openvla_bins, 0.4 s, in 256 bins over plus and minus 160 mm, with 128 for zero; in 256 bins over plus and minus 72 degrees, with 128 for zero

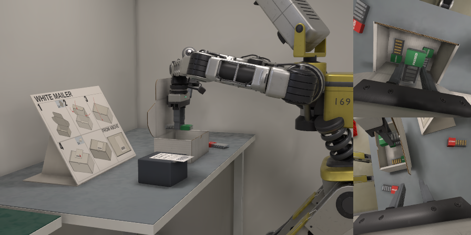R 26 -70 1942, -14 95 -29, -94 -4 33, 36. L 10 29 1740, 1 99 14, -33 13 -93, 41. Base. Camera 1143, -1 -99 -14

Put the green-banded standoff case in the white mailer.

128 128 128 128 128 128 83 130 183 136 128 129 128 3 128 128 128
